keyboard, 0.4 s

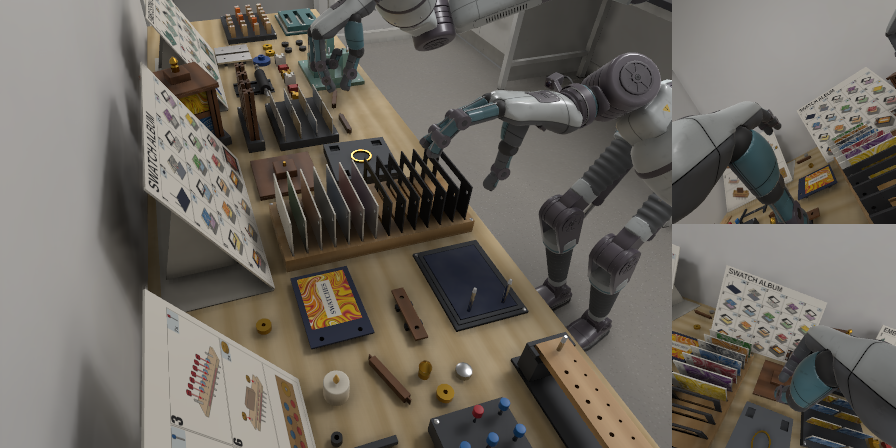R -1 428 892, 3 97 -22, -98 -1 -19, 0, tips 22 42 153, 24 71 155, 8 54 93. L 192 424 598, -60 77 -21, 72 64 26, 119, tips 21 22 147, 30 -138 148, 6 -139 149. Base. Camera 650, 0 67 74, 100 1 0

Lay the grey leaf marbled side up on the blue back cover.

R> a36 f18 s87 k2 e3 thumb 0 -2 1 index -1 6 1 middle 0 1 2 L> d12 f4 s13 k3 e1 j8
